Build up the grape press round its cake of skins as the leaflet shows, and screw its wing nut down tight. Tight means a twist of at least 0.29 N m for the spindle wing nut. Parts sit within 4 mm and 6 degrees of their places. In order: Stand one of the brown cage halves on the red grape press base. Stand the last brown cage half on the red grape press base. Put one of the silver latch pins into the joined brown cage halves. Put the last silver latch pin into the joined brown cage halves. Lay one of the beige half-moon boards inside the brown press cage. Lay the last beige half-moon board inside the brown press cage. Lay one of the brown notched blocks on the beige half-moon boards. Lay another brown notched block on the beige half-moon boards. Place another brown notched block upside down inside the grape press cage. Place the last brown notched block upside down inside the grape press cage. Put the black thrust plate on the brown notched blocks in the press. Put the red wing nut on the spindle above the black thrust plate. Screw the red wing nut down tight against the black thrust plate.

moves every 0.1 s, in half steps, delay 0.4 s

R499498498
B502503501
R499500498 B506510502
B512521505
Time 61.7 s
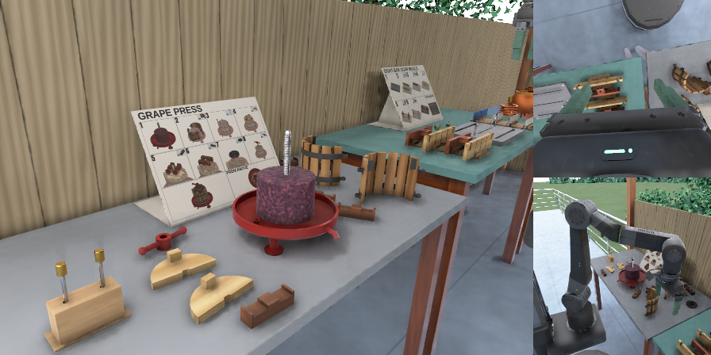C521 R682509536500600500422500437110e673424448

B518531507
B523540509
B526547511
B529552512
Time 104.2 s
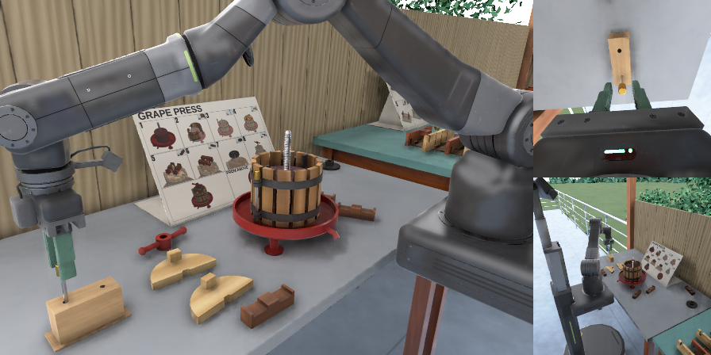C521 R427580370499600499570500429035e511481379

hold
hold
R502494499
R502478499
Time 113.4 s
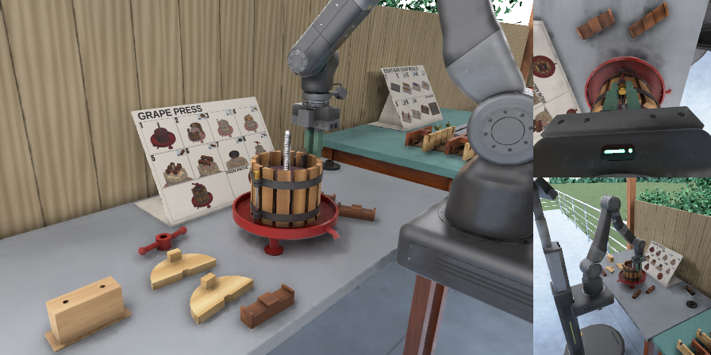C521 R529567475500600500570500429013e563433434

R502472499
R501448497
R499424498500498500500
R493408492500494500500
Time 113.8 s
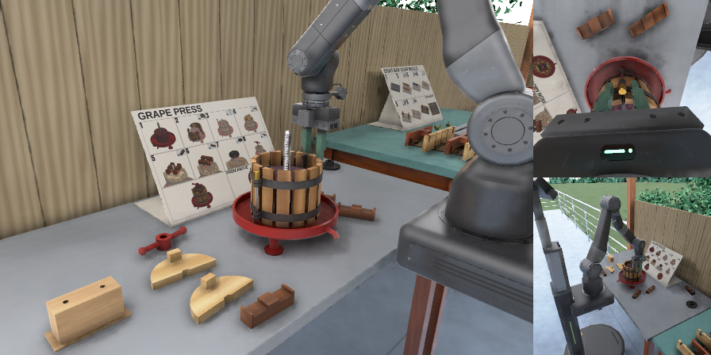C521 R529567475500600500570500429031e563433434

R482400483500488500500
R465412469500478500520
R447434456500470500500
R430462442500460500500
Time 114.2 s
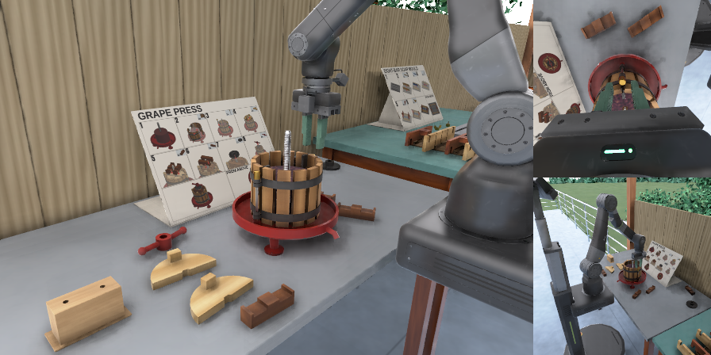C521 R529557475500600500571500429031e570429429

R416490429499450498500
R409514424499448498500
R407530425498448501500
R411542428499448503500
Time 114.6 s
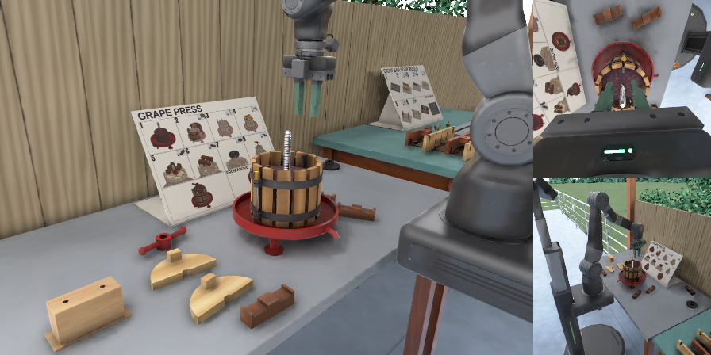C521 R521538469500600500581500441034e579425421

R416552429498450501500
R417560431498452501500
R419568435499452503500
R423572437499454503500
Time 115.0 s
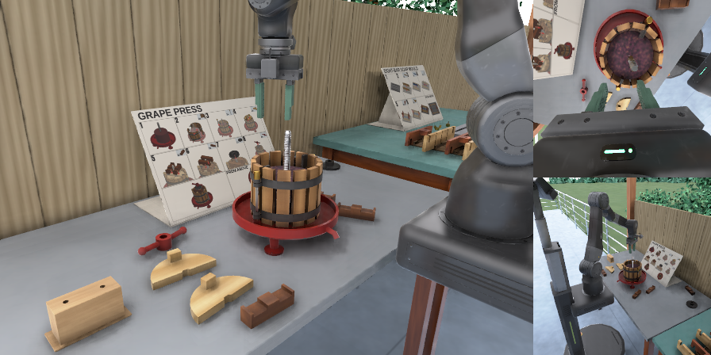C521 R502540453501600500597499475051e569428418

R425576438498456501500
R429582441498458501500
R433586443499460503500
R438590449499462503500
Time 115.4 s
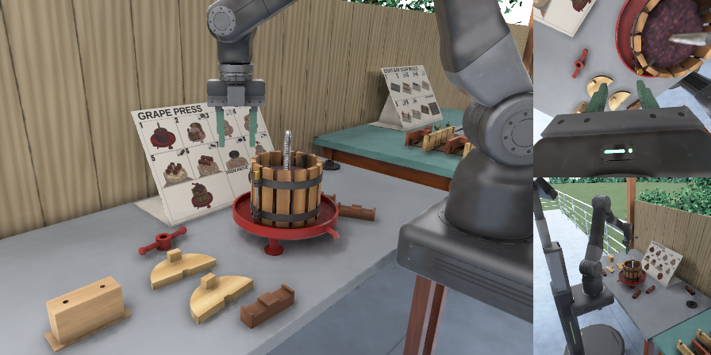C521 R483552438501600500599499513051e551435414

R446594454499466503500
R455590463499472503500
R470580473501482502500
R482564484500490500500
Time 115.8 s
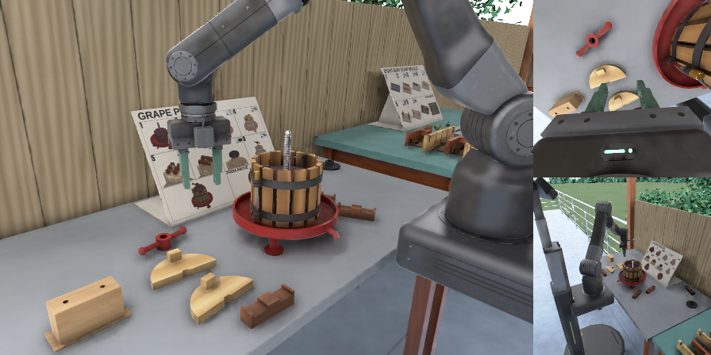C521 R467569425501600500590499543051e533447409

R494544494498494501500
R499524498
hold
hold
